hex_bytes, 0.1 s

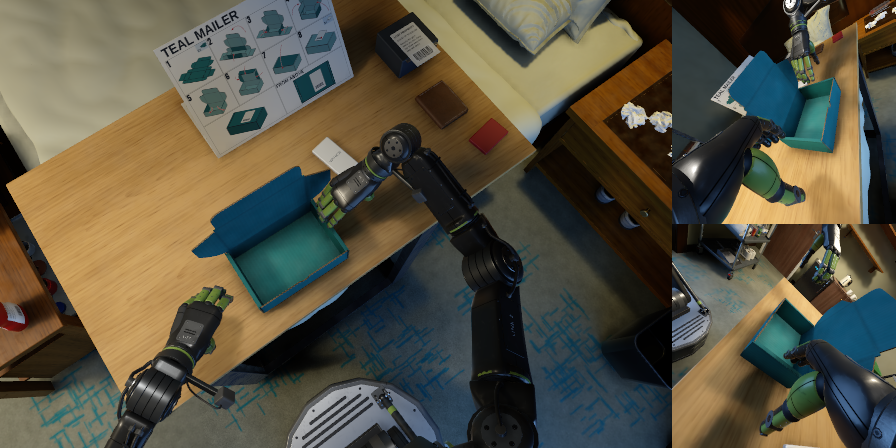R 35 1029 364, -8 100 2, -82 -5 -56, 96, tips 15 -10 124, 21 103 125, 3 104 125, -13 105 122, -28 103 103. L -222 959 106, 3 99 17, -28 17 -95, 80, tips 15 1 125, 21 -94 125, 4 -94 125, -13 -94 122, -27 -93 108. Base. Camera 1125, 0 95 30, 100 -1 0

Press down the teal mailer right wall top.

80480884780080080001780080080080080080080080080080080080080080080080080080080080080028D800800800800800800800800800800800800800800800800800800
